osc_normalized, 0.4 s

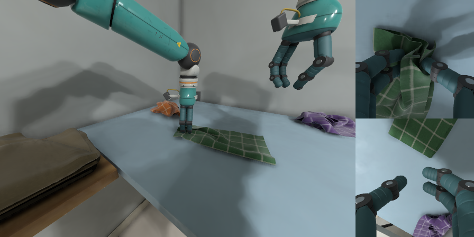R 539 -204 148, -1 -1 -100, 94 34 -1, 21, tips 0 -19 146, 12 18 147, -12 19 147. L 590 51 -23, 0 -1 -100, 100 0 0, 21, tips 0 18 145, 12 -21 145, -12 -19 146. Base. Head 10 22. Camera 193 16 173, 91 16 -37, 17 -98 0

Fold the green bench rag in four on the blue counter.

[0.000, 0.000, 0.000, 0.000, 0.000, 0.000, 0.68, 0.000, 0.000, 0.000, 0.000, 0.000, 0.000, 0.000, 0.000, 0.000, 0.001, 0.001, 0.112, 0.000, 0.000, 0.000, 0.54, 0.000, 0.035, 0.008, 0.000, -0.003, 0.006, 0.000, -0.015, 0.004, 0.000, 0.000, 0.000, 0.000, 0.000]
